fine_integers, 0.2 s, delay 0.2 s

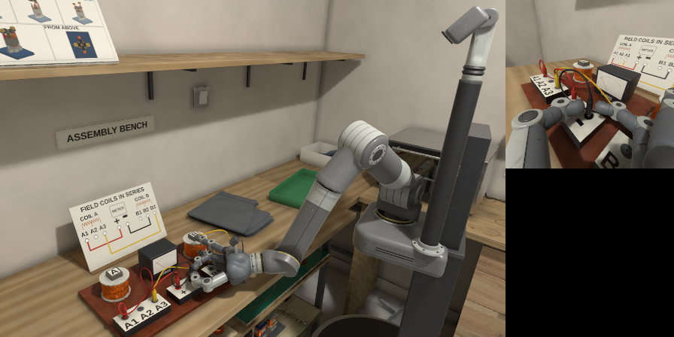R 521 548 72, 83 53 -17, 54 -84 5, 15, tips 0 -20 158, 30 125 157, 0 19 161, -30 125 156. Base. Camera -45 1245 743, 45 -82 -36, -87 -50 5
52103,54751,7179,-20795,-6581,-17741,1537,0,-2013,15776,3034,12463,15710,0,1854,16051,-3034,12502,15643,0,0,0

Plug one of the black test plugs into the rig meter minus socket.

52759,54915,7707,-22661,-6184,-16257,1546,0,-2014,15845,3034,12469,15723,0,1906,15990,-3034,12506,15632,4,0,4
